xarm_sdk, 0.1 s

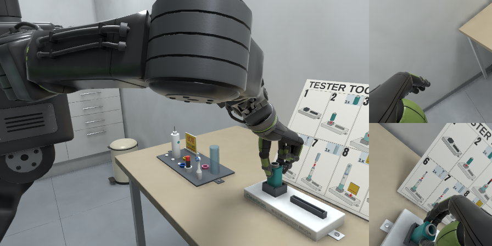R 498 -338 85, 2 1 -100, 100 -4 2, 23, tips 15 27 124, 24 65 125, 6 66 125, -10 43 56, -22 42 51. L 355 469 252, 0 0 -100, -100 0 0, 96, tips 15 12 123, 21 -106 124, 4 -106 125, -13 -107 122, -28 -104 102. Base. Camera 17 -721 379, 50 82 -28, 84 -53 -5
right.set_servo_cartesian([497.9, -337.6, 85.0, 178.7, -0.4, 87.7])
right.set_gripper_position(204)
right.move_thumb(15.2, 27.5, 124.2)
right.move_index(23.7, 65.3, 125.3)
right.move_middle(6.4, 65.6, 124.9)
right.move_ring(-9.9, 42.9, 55.6)
right.move_little(-22.1, 42.0, 51.0)
left.set_servo_cartesian([354.9, 469.4, 251.5, 179.9, 0.0, -90.0])
left.set_gripper_position(850)
left.move_thumb(15.0, 12.0, 123.1)
left.move_index(21.1, -105.6, 124.2)
left.move_middle(4.0, -106.2, 125.3)
left.move_ring(-12.6, -106.9, 121.5)
left.move_little(-28.2, -104.4, 102.2)
base.move(0.0, 0.0, 0.0)

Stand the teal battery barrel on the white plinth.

right.set_servo_cartesian([497.4, -337.8, 80.2, 178.7, -0.5, 87.7])
right.set_gripper_position(70)
right.move_thumb(16.2, 43.4, 119.4)
right.move_index(22.4, 57.0, 122.3)
right.move_middle(6.0, 57.8, 122.0)
right.move_ring(-10.1, 42.3, 56.0)
right.move_little(-21.7, 42.1, 51.2)
left.set_servo_cartesian([354.9, 469.4, 251.6, 179.9, -0.1, -90.0])
base.move(-0.1, -0.1, 0.0)
